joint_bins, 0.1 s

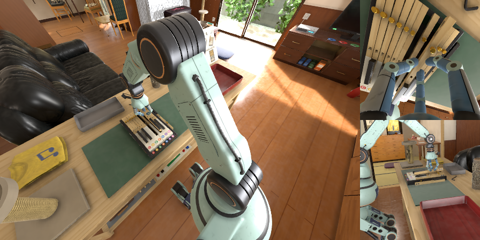R joints 0 26 97 0 44 90, 507 -4 100, 5 0 -100, 0 -100 0, 19, tips 0 -12 147, 17 11 145, -17 11 145. Torso joints 195. Base. Camera 28 159 673, 41 -40 -82, -70 -71 0

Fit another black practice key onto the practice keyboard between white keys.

129 129 127 131 129 125 7 128 128 128 128 128 128 128 128 128 128 128 128 128
